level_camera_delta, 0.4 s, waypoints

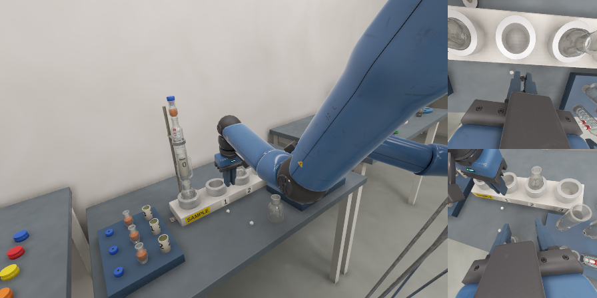R 148 367 652, -61 68 41, 55 -1 84, 53. L -18 421 691, -8 99 15, 89 0 45, 12. Camera 533, -4 39 92, 100 9 0

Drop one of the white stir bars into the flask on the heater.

R510501486503500505500 L528460579500500500496
